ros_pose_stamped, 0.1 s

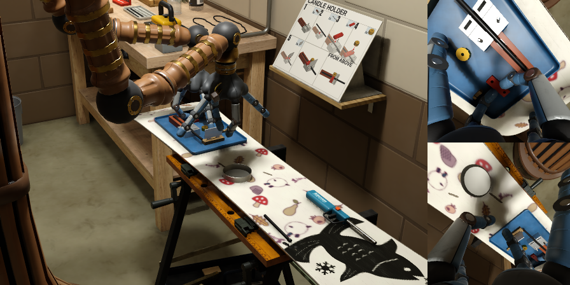R 591 -121 890, 0 0 -100, 14 99 0, 28, tips 0 -24 179, 146 0 158, 0 24 179, -146 0 158. L 677 167 795, -11 -5 -99, -98 14 11, 14, tips 0 16 162, 133 0 168, 0 -17 163, -134 0 167. Base. Camera -425 -1400 1654, 54 71 -44, 80 -60 0
right_pose: {position: {x: 0.5908, y: -0.1212, z: 0.8900}, orientation: {x: 0.071, y: 0.997, z: 0.000, w: 0.000}}
right_gripper: {position: 0.0285}
right_thumb: {thumb_x: 0.0000, thumb_y: -0.0239, thumb_z: 0.1788}
right_index: {index_x: 0.1460, index_y: 0.0000, index_z: 0.1576}
right_middle: {middle_x: 0.0000, middle_y: 0.0241, middle_z: 0.1791}
right_ring: {ring_x: -0.1460, ring_y: 0.0000, ring_z: 0.1576}
left_pose: {position: {x: 0.6770, y: 0.1670, z: 0.7953}, orientation: {x: 0.655, y: -0.753, z: -0.018, w: 0.060}}
left_gripper: {position: 0.0139}
left_thumb: {thumb_x: 0.0000, thumb_y: 0.0160, thumb_z: 0.1622}
left_index: {index_x: 0.1331, index_y: -0.0003, index_z: 0.1677}
left_middle: {middle_x: 0.0000, middle_y: -0.0174, middle_z: 0.1626}
left_ring: {ring_x: -0.1340, ring_y: 0.0000, ring_z: 0.1673}
base: {forward: 0.0000, left: 0.0000, turn_left: 0.000}

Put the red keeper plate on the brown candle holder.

right_gripper: {position: 0.0287}
right_thumb: {thumb_x: 0.0000, thumb_y: -0.0242, thumb_z: 0.1783}
right_index: {index_x: 0.1455, index_y: 0.0000, index_z: 0.1578}
right_middle: {middle_x: 0.0000, middle_y: 0.0245, middle_z: 0.1792}
right_ring: {ring_x: -0.1455, ring_y: 0.0000, ring_z: 0.1578}
left_pose: {position: {x: 0.6773, y: 0.1672, z: 0.8042}, orientation: {x: 0.655, y: -0.753, z: -0.017, w: 0.061}}
left_gripper: {position: 0.0000}
left_thumb: {thumb_x: 0.0000, thumb_y: 0.0138, thumb_z: 0.1610}
left_index: {index_x: 0.1291, index_y: -0.0003, index_z: 0.1697}
left_middle: {middle_x: 0.0000, middle_y: -0.0131, middle_z: 0.1602}
left_ring: {ring_x: -0.1319, ring_y: 0.0000, ring_z: 0.1683}
base: {forward: 0.0001, left: -0.0001, turn_left: 0.000}
